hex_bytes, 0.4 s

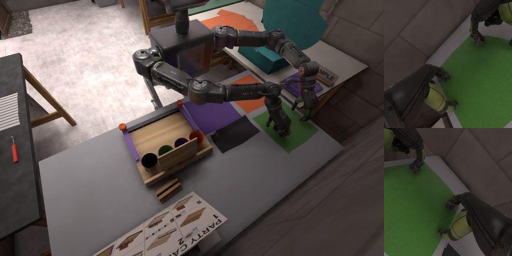R 417 697 465, -1 100 -1, 73 0 -68, 60, tips 15 10 125, 24 84 126, 6 84 125, -10 40 66, -22 39 59. L 566 697 566, 0 100 0, -33 0 95, 60, tips 15 -9 124, 23 -84 126, 6 -84 125, -10 -40 66, -21 -39 60. Base. Camera 725, 1 83 56, 100 -1 0

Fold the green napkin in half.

7FF80B8588008008006068008008008008008008008008008008008008008008007FC7EA85B8008008005F1800800800800800800800800800800800800800800800800800800
